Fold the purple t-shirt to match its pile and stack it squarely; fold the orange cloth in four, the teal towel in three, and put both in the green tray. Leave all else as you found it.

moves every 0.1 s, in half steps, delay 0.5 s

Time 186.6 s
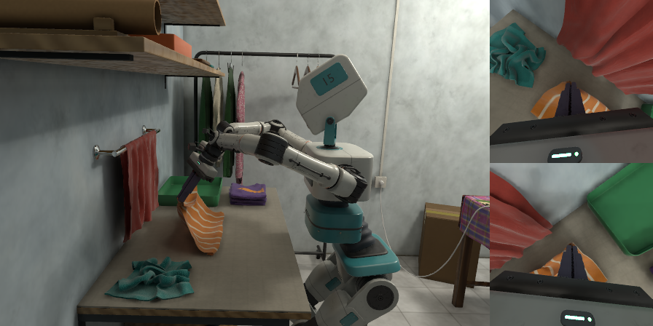C512 R440613683446584500557536574002e537559727 L439612593446584500445464575002e519551532

R465512500499500503500 L465512500
R469510500500500504500 L469510500499500503500
R475508501 L475506501
R482506501 L482504501499500503500
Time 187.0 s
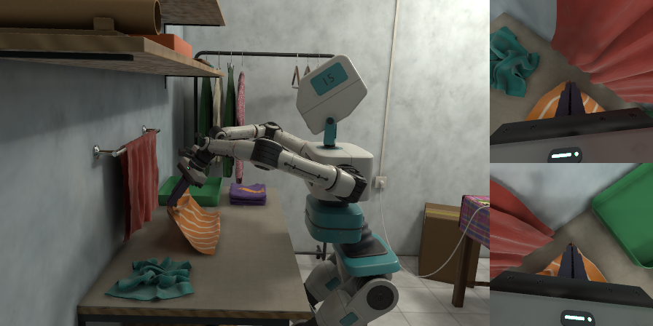C512 R430617683444583500556538574002e532562723 L429617593444583500446462575002e516556536

R487504501499500503500 L486502499
R493502500 L493502500501500502500
hold
L500500500
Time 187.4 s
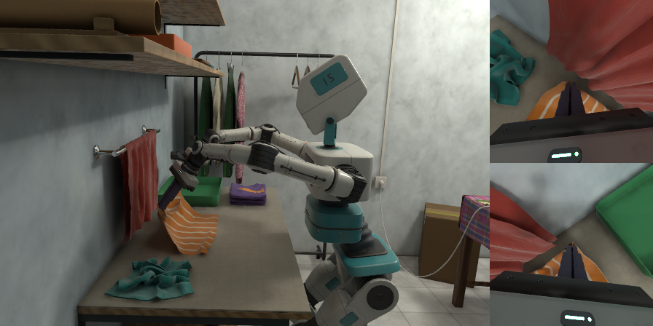C512 R423619683442582501555539574002e528564719 L422619593442582500446462575002e514559540

hold
hold
hold
hold
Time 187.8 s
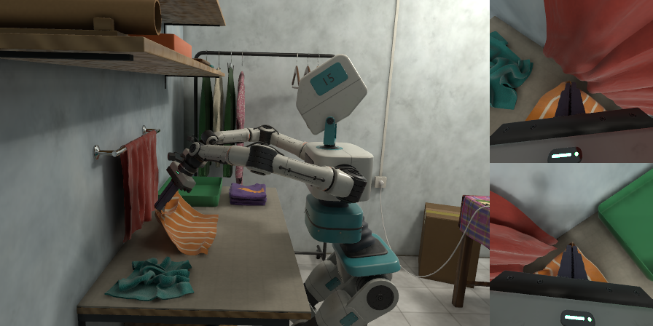C512 R421620683441581500554539574002e527564718 L420619593441581501447461575002e514560540

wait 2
R500494500 L502496499
R503490501499500498500 L504492500
R504488500 L504488500
R505486501 L506486499499500498500
R508482502502500499500 L507482496e505484501
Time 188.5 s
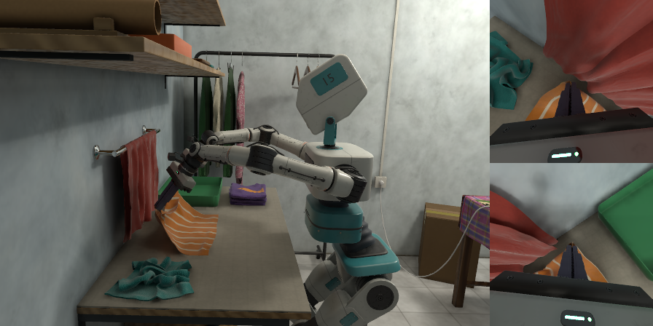C512 R421620683441581500554539574002e527564718 L420619593441581501447461575002e513560540

R510480501501500497500 L510480497501500497500
R512478500 L512478497
R513474502 L512476497
R517472501501500497500e508480502 L517474497499500498500
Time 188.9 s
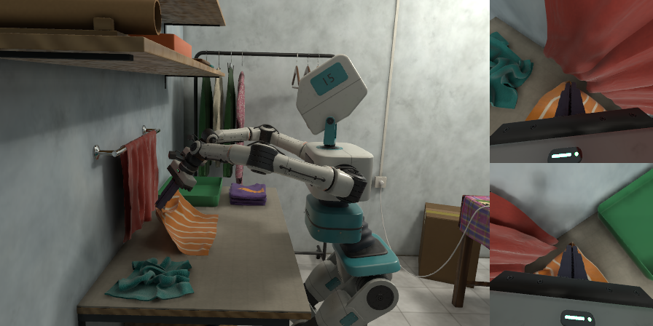C512 R422618683442581500555539574002e528563719 L421617593442581500446461575002e514559540

R520472502 L520472495
R522468501501500497500 L523468496501500497500
R527468502500500496500 L526468496500500496500
R529464501500500496500 L530466496500500496500
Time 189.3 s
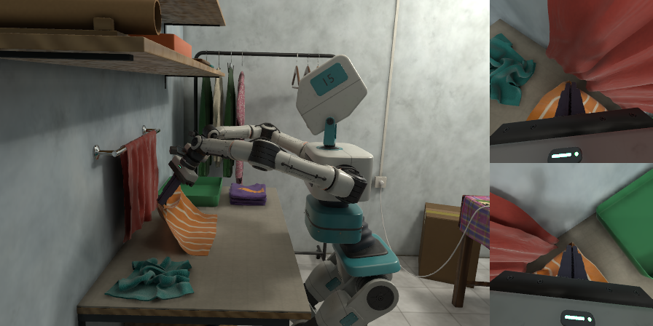C512 R424613684443582500555538574002e529561719 L424613592443582501446462575002e515556539

R532464502 L532466495500500496500
R534466503500500496500 L535466495
R537468503 L536468494501500497500
R538468501500500496500 L539468495500500496500
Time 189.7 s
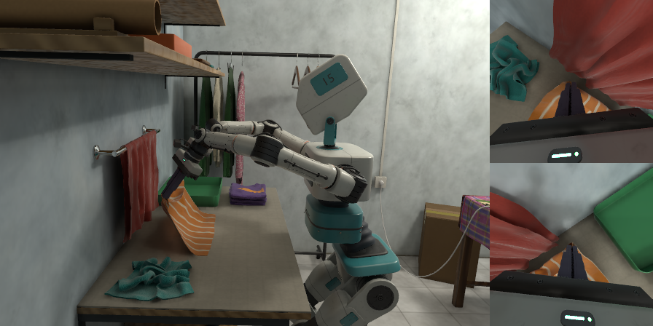C512 R429606684445583500556537574002e532558721 L429606591444583500445463575002e518552536

R541466499500502496500 L542468496499500494500
R547466500500500496500 L546466495500500496500
R550464502500500496500 L551466495501500495500
R555466502501500495500 L556464496501500495500
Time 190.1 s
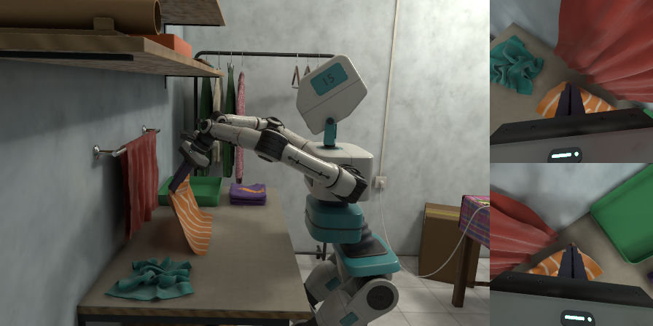C512 R436599685447585500557536574002e535555723 L435599591446584500445464575002e520548534

R558466500501500495500e529482513 L560464494499500494500
R563466500500500496500e532482514 L562468495499500494500
R566468500499500494500 L563470497
R563474500500500493500 L562472495500500496500
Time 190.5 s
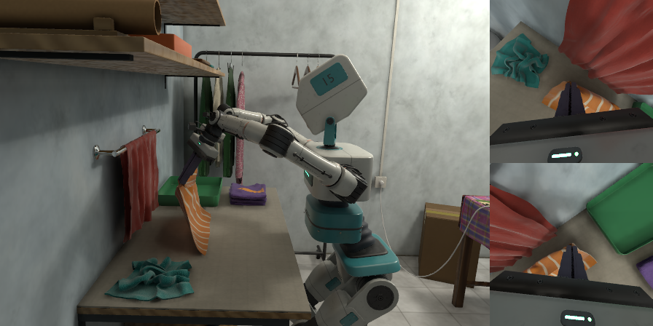C512 R447591685449586500558534574002e540552726 L446591589449586501443466575002e525543529

R561476501500500493500 L562476495499500494500e526478485
R560480499 L561482496500500493500e525480487
R558486500500500496500 L558486495500500493500
R554492500499500494500 L555490498
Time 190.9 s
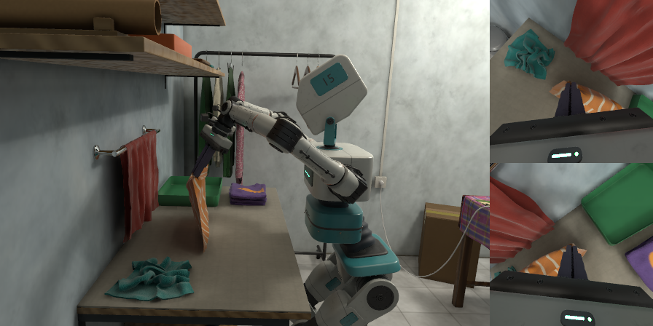C512 R460584685452588500559532574002e547549730 L460584588452588501442468575002e530538525

R549494501501500495500 L550494498500500496500
R549496501501500495500 L550496498500498496500
R548496499500500496500 L547498497500500496500
R548496499500500496500 L547498497499500494500
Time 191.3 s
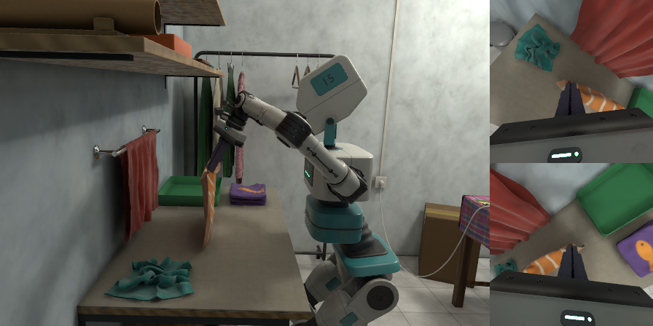C512 R473579685455589500560530574002e553548733 L473580587455590501441470575002e535534521

R548498502500500496500 L547498497
R547498500500500496500e521498508 L547498497500500496500
R545498501500500496500 L546496498500500496500
R544498499501500495500 L543498498500500496500
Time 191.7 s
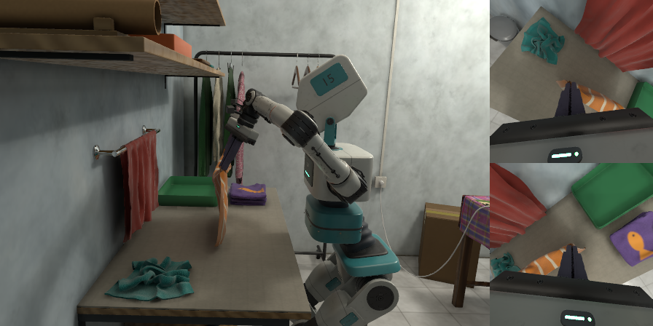C512 R483578685458591501561528574002e556549735 L482579587457590500440471575002e538533519

R540500501501500495500 L541500499500500496500
R537498499500500496500 L537498499500500496500
R534498498500500496500 L534498498500500496500
R529498501 L529500499500500496500
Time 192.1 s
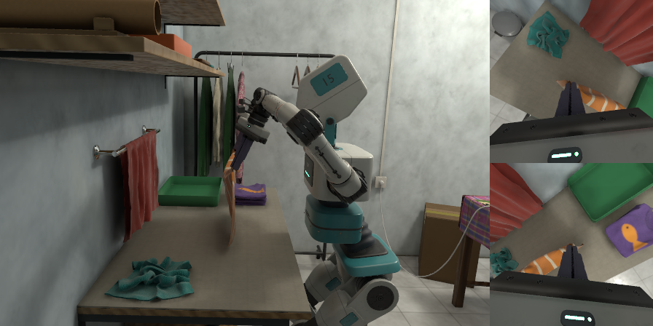C512 R494577685460592500562526574002e562550738 L494578586460592500439474575002e542532516

R526500501500500496500 L527500498
R523500500 L523500500501500497500
R521500499 L521500499
R519500500501500497500 L516500500499500498500
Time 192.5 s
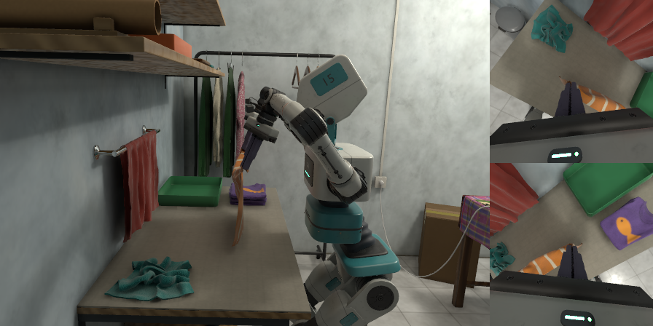C512 R503577685463593501563524574002e564550739 L502578586463593500439475575002e544531514

R514500501 L514500501499500498500
R511500498499500498500 L512500500
R509500499 L509500499501500497500
hold
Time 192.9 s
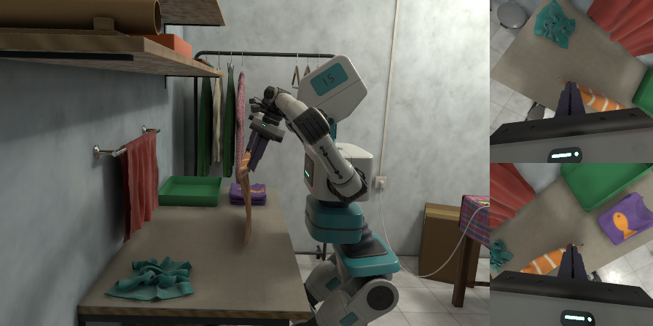C512 R508577685465594500563523574002e566551740 L507578586465594500438476575002e545530513

L502500499
R500500500
hold
hold
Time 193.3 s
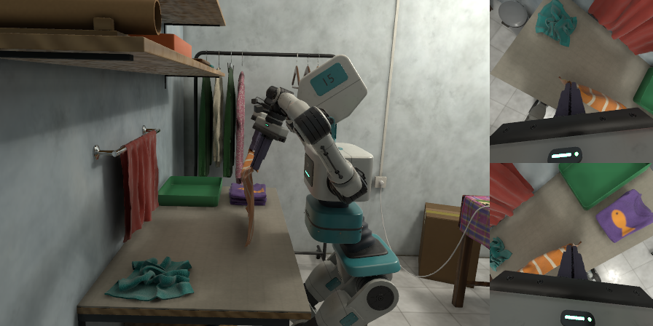C512 R511577685466594500563523574002e566551741 L510578586466594500438477575002e546530513

hold
hold
hold
hold
